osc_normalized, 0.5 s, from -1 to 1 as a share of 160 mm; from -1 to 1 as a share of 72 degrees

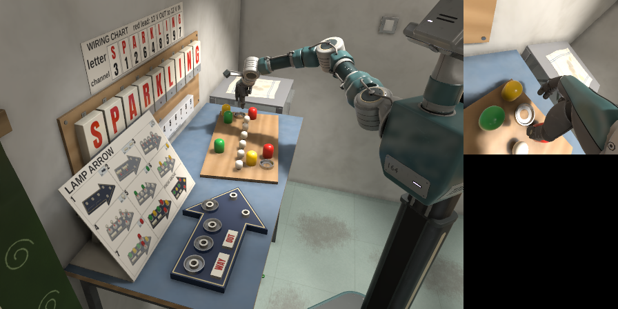R 138 -845 89, 1 0 -100, -25 -97 0, 65, tips 15 7 124, 24 87 125, 6 87 126, -10 40 66, -22 39 59. Base. Camera 809 443 758, -37 -75 -55, -90 43 3

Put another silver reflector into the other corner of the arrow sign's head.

[0.010, -0.007, -0.341, 0.000, 0.000, 0.000, -0.19, 0.000, 0.036, 0.000, 0.000, -0.032, 0.000, 0.000, -0.035, 0.000, 0.000, 0.000, 0.000, 0.000, 0.000, 0.000, 0.000, 0.000, 0.000]
